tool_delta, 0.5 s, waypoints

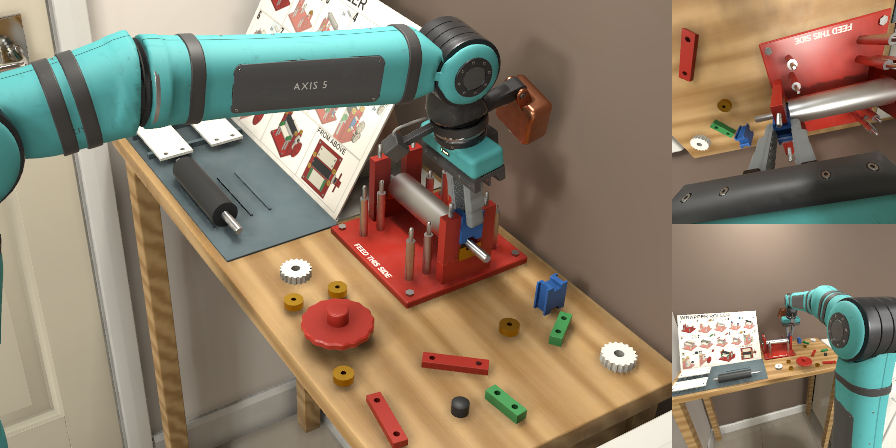R 167 727 1077, 15 98 9, -50 0 87, 20. Base. Camera 837, 0 57 82, 100 0 0

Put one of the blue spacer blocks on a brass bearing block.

R501500507500500500515 B500500500
